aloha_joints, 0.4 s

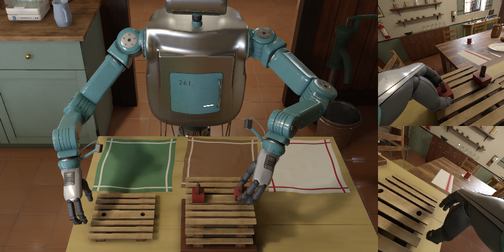R joints 50 38 -19 83 46 -73 18, 637 -337 849, 1 22 -98, 100 -6 0, 68, tips 15 6 124, 21 89 125, 4 89 125. L joints 84 36 -64 84 66 -58 54, 666 122 959, 0 -50 -87, -100 0 -1, 29, tips 16 -23 124, 21 -67 125, 5 -68 125. Torso joints 228. Base. Camera 1398 -28 1779, -78 0 -62, 0 100 0
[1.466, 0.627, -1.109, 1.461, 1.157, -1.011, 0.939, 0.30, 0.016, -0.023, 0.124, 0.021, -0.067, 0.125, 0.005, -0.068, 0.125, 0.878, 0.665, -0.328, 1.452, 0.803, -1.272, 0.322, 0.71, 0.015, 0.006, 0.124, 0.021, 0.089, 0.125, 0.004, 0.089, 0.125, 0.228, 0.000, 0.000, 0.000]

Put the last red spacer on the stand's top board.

[1.449, 0.628, -1.112, 1.461, 1.146, -0.995, 0.939, 0.15, 0.017, -0.036, 0.121, 0.021, -0.059, 0.124, 0.005, -0.064, 0.124, 0.878, 0.665, -0.328, 1.452, 0.803, -1.272, 0.322, 0.72, 0.016, 0.005, 0.124, 0.021, 0.089, 0.125, 0.004, 0.089, 0.125, 0.228, 0.000, 0.000, 0.000]
